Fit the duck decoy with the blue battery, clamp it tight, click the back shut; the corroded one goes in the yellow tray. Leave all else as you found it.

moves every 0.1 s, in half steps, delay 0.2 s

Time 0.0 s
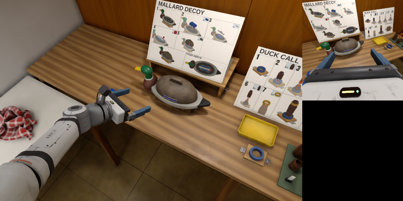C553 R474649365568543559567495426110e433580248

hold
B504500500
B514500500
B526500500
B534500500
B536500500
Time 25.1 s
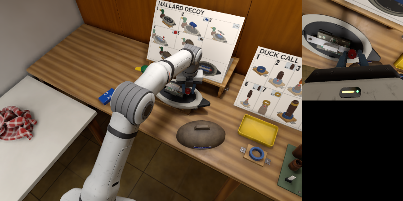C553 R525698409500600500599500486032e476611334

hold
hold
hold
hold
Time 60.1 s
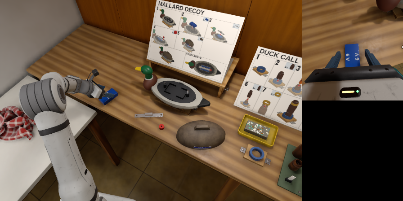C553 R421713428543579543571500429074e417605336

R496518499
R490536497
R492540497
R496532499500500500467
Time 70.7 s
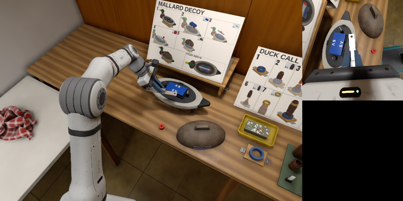C553 R497688407555582482470500405011e447599332

R557512535500524500500
R528526516500512500500
R509518505
R502506502502500498500
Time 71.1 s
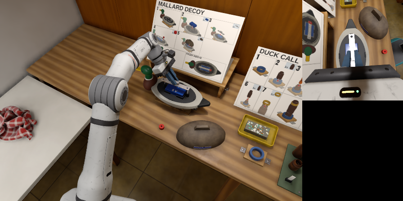C553 R511689416549582470449499414011e457615346

hold
hold
R498502500
R498506502500502500500
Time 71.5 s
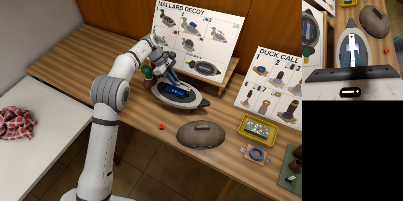C553 R512690417550581470449500414011e458617348

R500512500
R500516500
R500522500
R500524500
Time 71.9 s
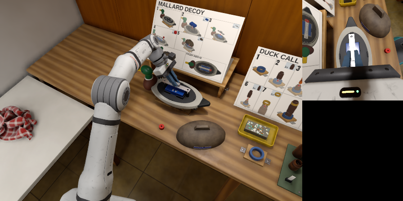C553 R512692417549581470448500415011e458617348

R500518500
hold
hold
hold
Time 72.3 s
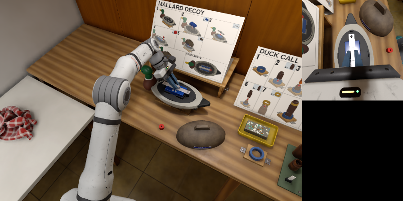C553 R512697417550581470448500414011e459619349

R500498500500500500525
hold
hold
hold
hold
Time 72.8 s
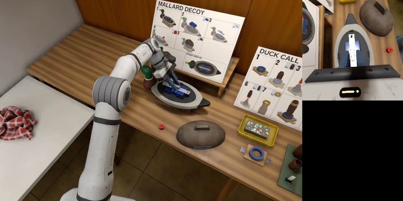C553 R512696417550581470448500414026e459619349

hold
R500484498
R499458496
R492446483505502505500
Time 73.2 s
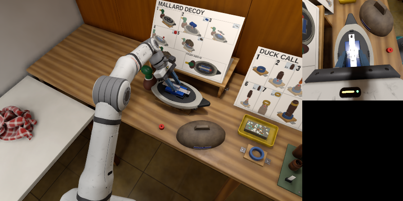C553 R512696417549581470448500415036e459619349

R478460459510504515503
R467490436515506522500
R459520423520508528500
R455540417522508531500
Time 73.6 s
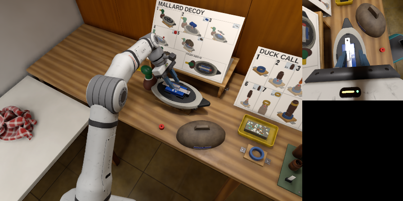C553 R509688411543586473447500415036e458611343

R454544415522508531500
R454544415522508531500
R455546417522508531500
R460556425518508530500
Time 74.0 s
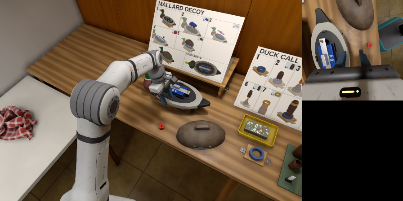C553 R499696393522597486441502419039e457597326

R468570440515506524500
R479574462510504515500
R489566481505502507500
R495544493
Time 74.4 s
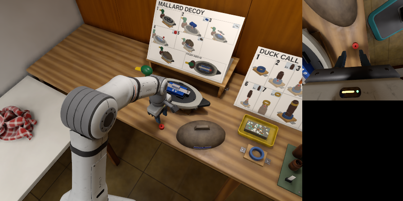C553 R491709378502600499437501422039e457591315

R500520498
hold
hold
hold
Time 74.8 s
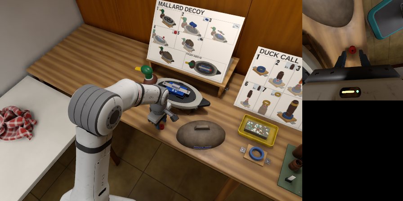C553 R491717377500600500437500423039e460593317

R500514500
R500528500
R500532502
R500526502500500500474
R500516500
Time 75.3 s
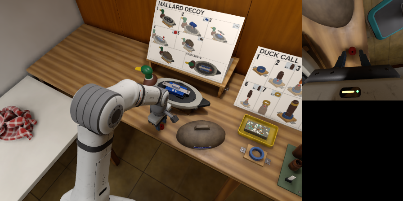C553 R491720377500600500437500423039e461594319

R500506500
hold
hold
hold
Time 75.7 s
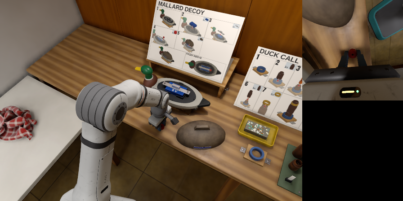C553 R491724377500600500437500423024e462596321

hold
R502470500
R504438503500502500500
R516416516500504500500
R532412530500506500500
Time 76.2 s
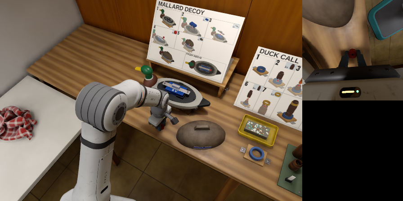C553 R491722377500600500437500423023e461595320

R551424548498508500500
R562438558500510500500
R567450566500510500500
R570452567500512500500
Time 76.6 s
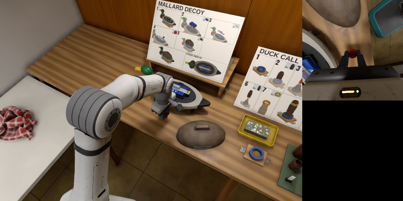C553 R497704383500600500433500425023e460592316

R570454567500512500500
R569456565500512500500
R567462564500510500500
R560474556502510500500
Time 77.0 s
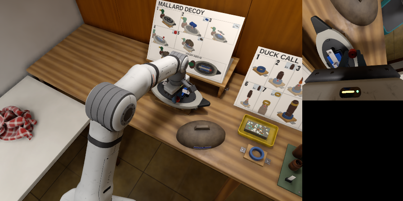C553 R512693398500600499427499431023e468599324

R537506535
R514534512
R500530502500500498500
R500512500
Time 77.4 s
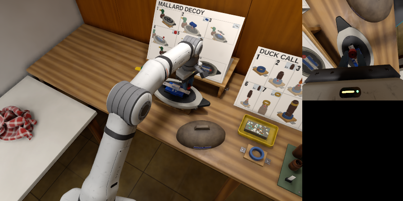C553 R524689409499600500423499436023e475609333

hold
hold
R500504500500496500500
R498510500500490500500
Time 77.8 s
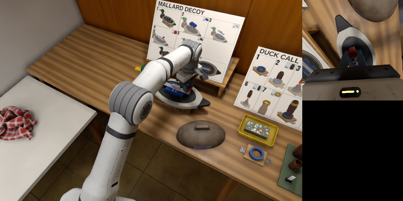C553 R524693409500600499423500436023e476610334

R498512500500478500500
R500508500500460500500
R500504498500428500500
R500502498500400500500
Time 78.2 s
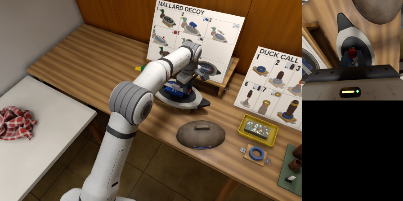C553 R524695409500600499431500427023e476610334

R500502498500386500500
R500502498500384500500
R500502498500384500500
R500500500502392500500
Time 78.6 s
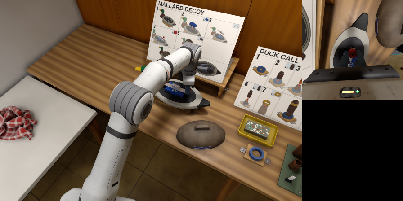C553 R524696409500600499499499400023e476611334

R500498500502432500500
R500498500500474500500
hold
hold
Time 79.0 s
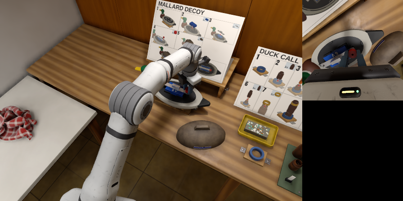C553 R524696409500600500557500418023e476610333

R500508500
R500512500502508500500
R500510500500548500500
R500502500500590500500
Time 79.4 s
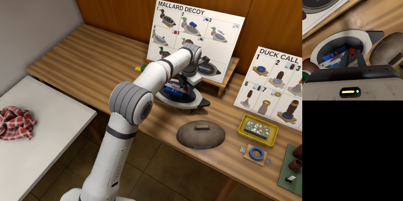C553 R524697409500600500558500418023e476610334

R500502500500610500500
R500502500500616500500
R500502500500616500500
R500502498500616500500
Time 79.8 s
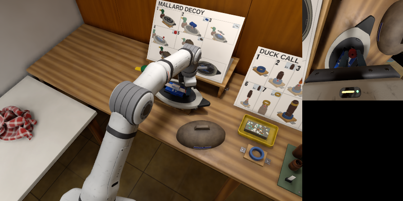C553 R524697409500600500496500400023e476611334

R500502498500616500500
R499502496500616502500
R499502496500614502500
R499502496500614502500
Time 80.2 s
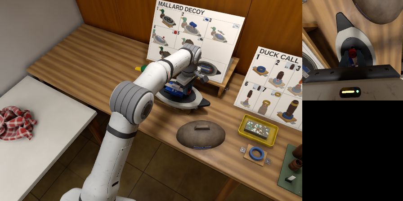C553 R524697409500600500421500438023e476611334

R497502496500616502500
R497502496500616502500
R497502496500616502500
R496502497500616502500
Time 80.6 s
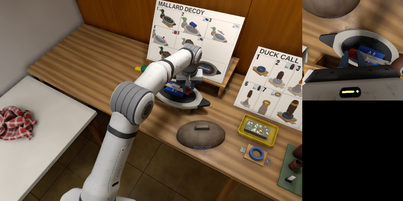C553 R524697409500600500402500519023e476611334

R496502497500614502500
R494502497500614502500
R494502497500616502500
R494502499500616502500
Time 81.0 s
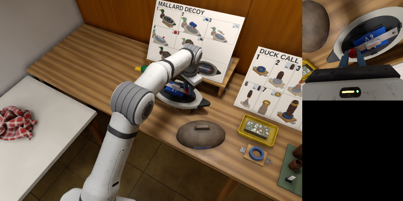C553 R525697409500600500450500587023e476611334

R494502499502614502500
R494502499502614502500
R494502501502616502500
R494502501502616502500
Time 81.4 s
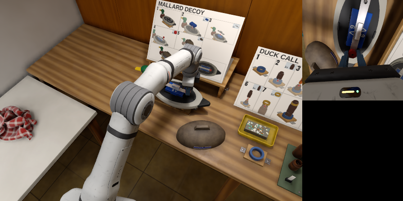C553 R525697409501600500533500594023e476611334

R494502501502614502500
R494502503502614502500
R496502503502616502500
R496502503502608500500
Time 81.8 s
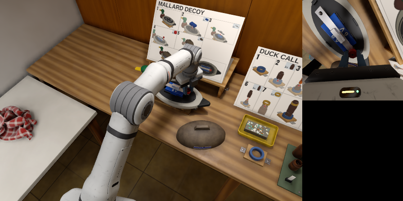C553 R525697409500600499593500536023e476611334

R496502503502568500500
hold
R498502502502504500500
hold
